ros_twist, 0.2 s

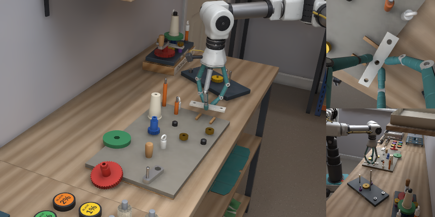R 426 -414 57, 0 0 -100, -21 -98 0, 21, tips 0 -23 199, 11 9 197, -11 9 198. Base. Camera 449 929 746, 8 -88 -47, -99 -12 6

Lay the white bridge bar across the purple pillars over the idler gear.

twist: {linear: {x: -0.020, y: -0.216, z: 0.084}, angular: {x: 0.00, y: 0.00, z: 0.71}}
gripper: {position: 0.007}
thumb: {thumb_x: 0.000, thumb_y: 0.000, thumb_z: 0.000}
index: {index_x: 0.007, index_y: -0.005, index_z: 0.001}
middle: {middle_x: -0.005, middle_y: -0.005, middle_z: 0.001}
cmd_vel: {linear: {x: 0.000, y: 0.000}, angular: {z: 0.00}}
